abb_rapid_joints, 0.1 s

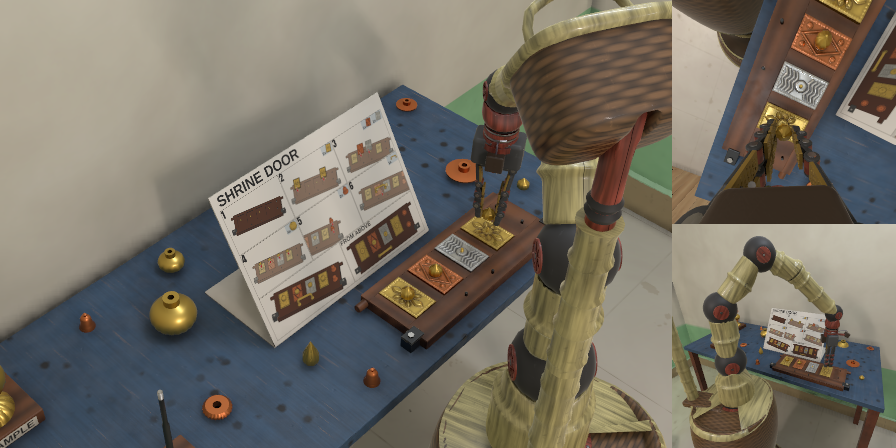R joints 56 0 32 100 1 48 -161, 307 -400 85, 0 1 -100, 97 26 0, 24. Torso joints 92. Base. Camera -198 1003 1422, 38 -62 -69, -85 -52 1
MoveAbsJ [55.7,-0.2,32.5,100.3,0.6,47.6,-161.2], vmax, fine, tool0;
g_MoveTo 23.9;
Set_torso [91.6];
Set_base [0.0,0.0,0.0];

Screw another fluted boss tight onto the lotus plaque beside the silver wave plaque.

MoveAbsJ [55.6,0.1,33.0,100.5,0.5,46.5,-162.4], vmax, fine, tool0;
g_MoveTo 14.2;
